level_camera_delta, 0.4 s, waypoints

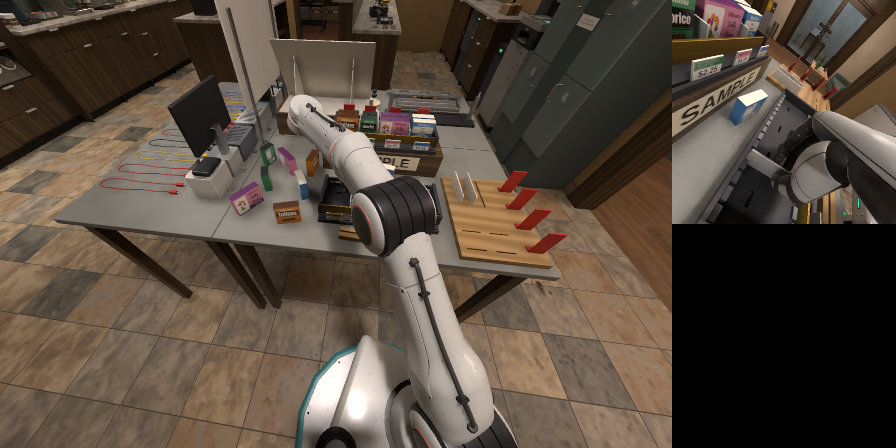R 58 535 597, 2 100 0, 99 -2 -15, 15, tips 21 48 177, 33 85 178, 9 84 178, -14 57 93, -31 56 84. Base. Camera 581, 0 77 63, 100 0 0

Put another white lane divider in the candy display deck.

R516450501500500500501t500499500i500500500m500500500r500500501l501499500
